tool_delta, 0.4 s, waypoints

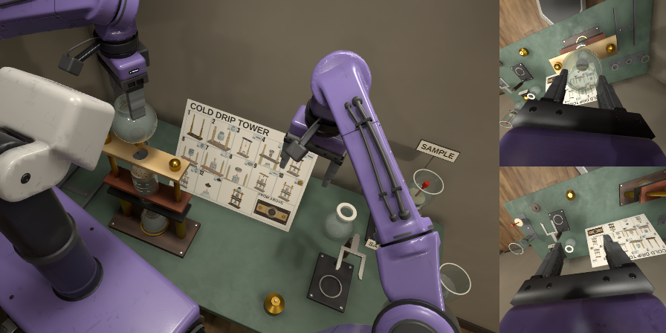R 162 526 402, 0 100 0, -90 0 44, 74. L -181 511 525, -1 100 -1, -63 0 78, 55. Base. Camera 1729, 8 79 60, 99 -11 0

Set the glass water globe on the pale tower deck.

R500500500 L499502529500505501488 B500500499
